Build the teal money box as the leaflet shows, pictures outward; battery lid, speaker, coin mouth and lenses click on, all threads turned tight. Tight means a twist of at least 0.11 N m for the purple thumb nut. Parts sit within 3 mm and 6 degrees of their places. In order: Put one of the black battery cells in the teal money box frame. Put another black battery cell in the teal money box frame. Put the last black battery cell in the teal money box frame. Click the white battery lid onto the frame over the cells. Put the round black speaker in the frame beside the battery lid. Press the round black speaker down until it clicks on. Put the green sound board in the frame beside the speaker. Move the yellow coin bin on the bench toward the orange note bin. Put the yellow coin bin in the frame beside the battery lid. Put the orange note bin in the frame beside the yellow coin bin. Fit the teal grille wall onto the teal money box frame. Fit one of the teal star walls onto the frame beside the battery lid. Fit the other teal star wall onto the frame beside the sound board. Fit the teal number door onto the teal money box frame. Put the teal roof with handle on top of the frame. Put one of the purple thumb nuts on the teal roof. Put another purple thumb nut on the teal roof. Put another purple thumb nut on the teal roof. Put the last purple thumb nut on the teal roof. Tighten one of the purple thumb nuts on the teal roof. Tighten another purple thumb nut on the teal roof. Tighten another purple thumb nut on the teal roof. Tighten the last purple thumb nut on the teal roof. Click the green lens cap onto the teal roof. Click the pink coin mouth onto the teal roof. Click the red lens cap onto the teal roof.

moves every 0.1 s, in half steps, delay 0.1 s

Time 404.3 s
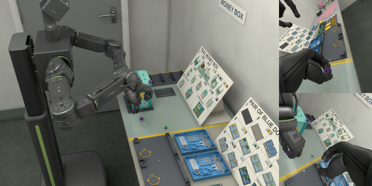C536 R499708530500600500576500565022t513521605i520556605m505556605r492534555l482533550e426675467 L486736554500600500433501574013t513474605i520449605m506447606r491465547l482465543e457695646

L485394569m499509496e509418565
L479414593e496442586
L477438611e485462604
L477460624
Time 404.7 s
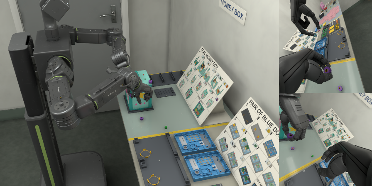C536 R499708530500600500576500565022t513521605i520556605m505556605r492534555l482533550e426675467 L483721567501600500433501574013t512474605i520449605m505447606r492464547l482465543e457684660

L476476629
L472486632
L474490633
L474492633
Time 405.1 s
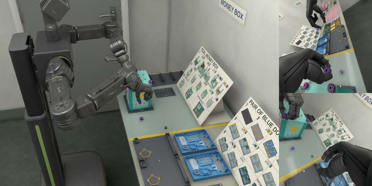C536 R499708530500600500576500565022t513521605i520556605m505556605r492534555l482533550e426676467 L479717588501600499433501574013t512474605i520449605m505447606r492464547l482465543e449683680

L474492633503500500500
L474492633e412490608
L472492632e403490602
L475494628
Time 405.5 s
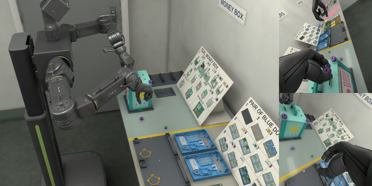C536 R499708530500600500576500565022t513521605i520556605m505556605r492534555l482533550e426675467 L475716610501600500433501574013t512474605i520449605m505447606r492464547l482465543e435682698

L478506608
L483526577t502484495i498507497
L489532544
L497524519
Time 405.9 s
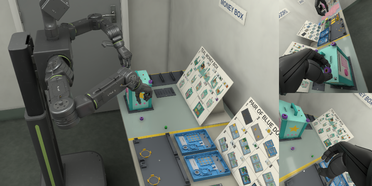C536 R498708530500600500576500565022t513521605i520556605m505556605r492534555l482533550e426675466 L473718625501600500433501574013t513474605i520449605m505447605r492464547l482465543e423683708

Lt501489497i499505499m500506498
hold
hold
Li499506498
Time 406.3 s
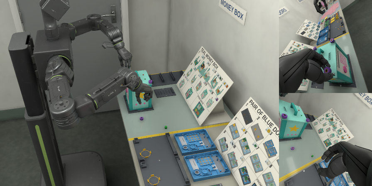C536 R499708530500600500576500565022t513521605i520556605m505556605r492534555l482533550e426675466 L473720625501600501433500574013t513474605i520449606m505447606r492464547l482465543e422683709

L496500501
L497508502
L497516502
L497520502
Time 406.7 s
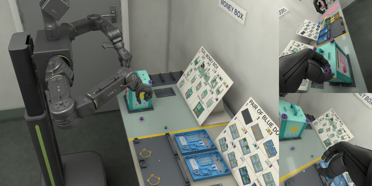C536 R499708530500600500576500565022t513521605i520556605m505556605r492534555l482533550e426675467 L473721625501600501433500574013t513474605i520449605m505447606r492464547l482465543e422684709

L498522501
L498518501
L499514498
L500508500
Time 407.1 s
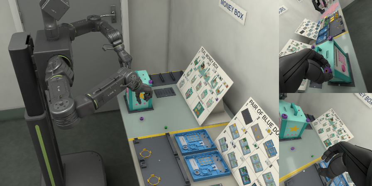C536 R499708530500600500576500565022t513521605i520556605m505556605r492534555l482533550e426675467 L473724625501600501433500574013t513474605i520449605m505447606r492464547l482465543e421686709

hold
L498502504
hold
L495500503
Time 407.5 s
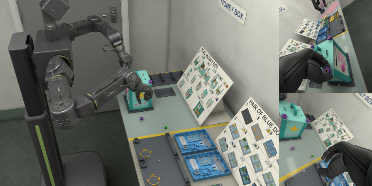C536 R499708530500600500576500565022t513521605i520556605m505556605r492534555l482533550e426675467 L473725625501600501433500574013t513474605i520449605m505447606r492464547l482465543e421686709

L494500502
hold
L494502499t500488496m500508497
Lt500486495i499507497m500509496
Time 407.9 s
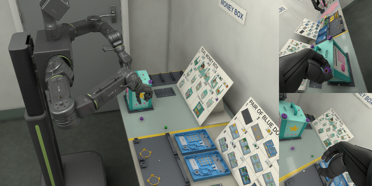C536 R499708530500600500576500565022t513521605i520556605m505556605r492534555l482533550e426675466 L473725625501600501433500574013t513474605i520449605m506447606r492464547l482465543e421686709

L497502500t500485495
L498502501t501485495m499510496
L497502502
L497502502t501487496i499505498m499508496
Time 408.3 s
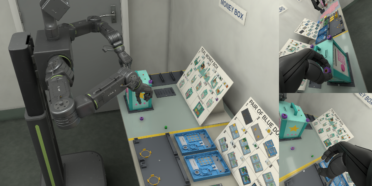C536 R499708530500600500576500565022t513521605i520556605m505556605r492534555l482533550e425675466 L473726625501600501433500574013t512474604i520450605m506447606r492464547l482465543e421686709

Lt501490497i499504499m500508497
L497502502t501488497i499505499
Lt501487496i499506499m500509497
Lt501485495i499507498m499510496
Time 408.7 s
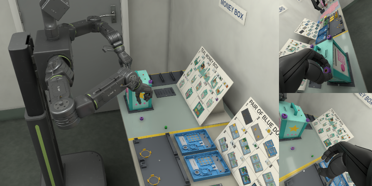C536 R499708530500600500576500565022t513521605i520556605m505556605r492534555l482533550e426675466 L473726625501600500433500574013t513474605i520449605m506447606r492464547l482465543e421686709

hold
hold
L497502502499510498500
L497502502500522500500
L497502502502552499500
